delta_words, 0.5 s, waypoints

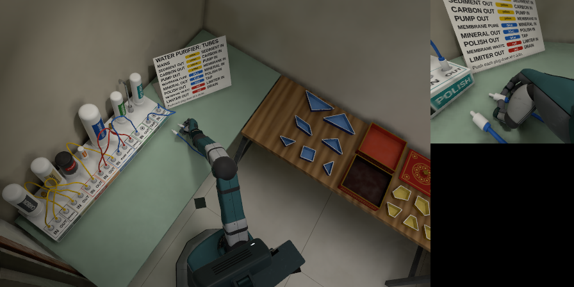R -3 1583 893, -61 75 24, 40 4 92, 2, tips 17 34 105, 19 58 108, 6 45 69. Base. Camera 1580, 10 89 45, 99 -11 0

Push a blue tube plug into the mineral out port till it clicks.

R left 1 up 3 tipaway 0 close 2t502516492i503483490m500500494 B500500500
